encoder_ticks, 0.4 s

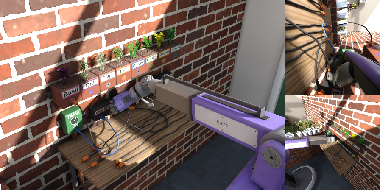R joints 13 79 203 57 -63 -144, 825 -30 90, 71 6 -70, -8 100 0, 0, tips 19 40 120, 16 62 122, 7 32 69, -7 29 64, -17 31 56. Torso joints 711. Base. Camera -41 696 878, 58 -62 -53, -73 -68 0
2197,2947,203,2695,1335,409,0,19,40,120,16,62,122,7,32,69,-7,29,64,-17,31,56,711,0,0,2048

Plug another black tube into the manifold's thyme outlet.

2196,2947,201,2696,1339,408,0,15,60,111,21,36,113,7,32,69,-8,29,63,-16,31,57,711,0,0,2048
